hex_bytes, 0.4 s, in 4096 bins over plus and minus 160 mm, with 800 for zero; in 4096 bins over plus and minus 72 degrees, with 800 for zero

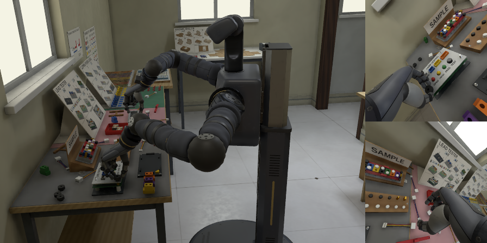R -233 496 1487, 0 100 0, -91 0 41, 29, tips 15 16 124, 15 78 125, 6 43 74, -10 40 66, -22 39 60. L -248 588 1076, 1 100 -1, 98 -1 -20, 18, tips 18 -30 124, 24 -63 125, 6 -63 125, -10 -43 56, -22 -42 51. Base. Camera 659, -1 35 94, 100 4 0

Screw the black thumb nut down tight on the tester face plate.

800800800800800800B1D8008008008008008008008008008008008008008008007FA7F97F88067FB805BC57FF8318028057C48058017C9801800800800800800800800800800
